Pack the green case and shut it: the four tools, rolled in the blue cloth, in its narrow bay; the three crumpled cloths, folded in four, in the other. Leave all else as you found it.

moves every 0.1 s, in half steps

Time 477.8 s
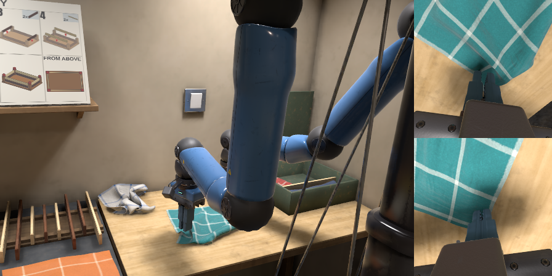C516 R527639526502600498430503572010e587566477 L493633473499600500572500430014e525578400

R498484499503524503522 L474476576500532500510
R500490500502526501500 L472484581500530500500
R499492502500528500500 L473492579500530500505
R499492502500530500500 L474500576500530500500
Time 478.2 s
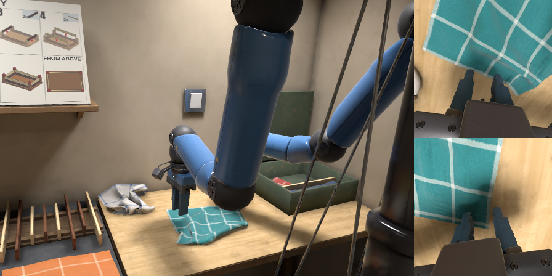C516 R527637526500600499446501584032e588567476 L487629491499600500553500415029e518576417

R500494500500528500500 L475506572500528500503
R503496499498528499500 L479514569500528500500
R502496501498528499503 L480522567500526500500
R499498502500522500500 L483524558500522500500
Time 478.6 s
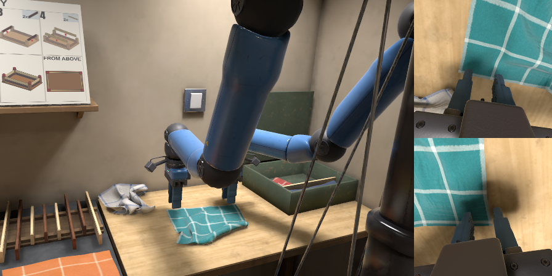C516 R527636526500600499466501594032e588566476 L481633507500600499533499406032e511570433

R499500502500516500500 L487520542500516500500
L494510521500508500500
R501498498500502500500
hold
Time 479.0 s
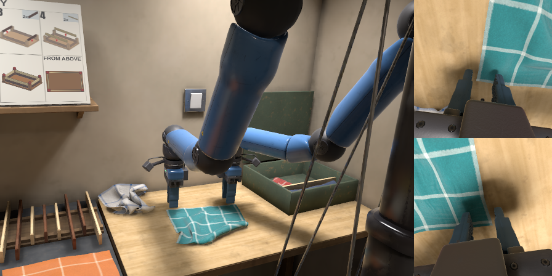C516 R527636526500600499474501596035e588566476 L480636513500600498526498403032e509566440

hold
hold
hold
R512516503500492500497 L500516500
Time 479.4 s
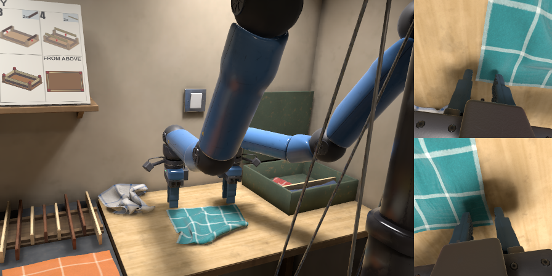C516 R527635526500600499473501596035e588566476 L480635512500600498526499403032e509567440

R524528505500486500500 L500530500
R518528503 L501528498
R506520502 L501518498
R500510500 L499510497
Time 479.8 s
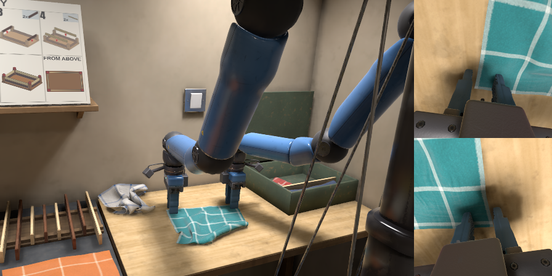C516 R531641527500600498468502595032e589567476 L480641512500600498526499403032e509566440

R498502499500498500495 L498504499500500500494
R501502498 L501504496
R501502496500500500493 L502504494500500500489
R503502493498500499500 L501504492498500499500
